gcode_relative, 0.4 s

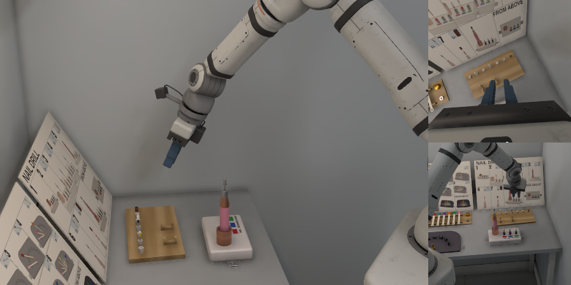R 722 -45 192, 39 14 -91, 34 -94 0, 18. Camera -39 972 724, 49 -79 -36, -85 -53 0

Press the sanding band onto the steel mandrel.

G91 G1 X67.4 Y-10.8 Z-64.0 A-0.1 B0.0 C-2.4 S17.8
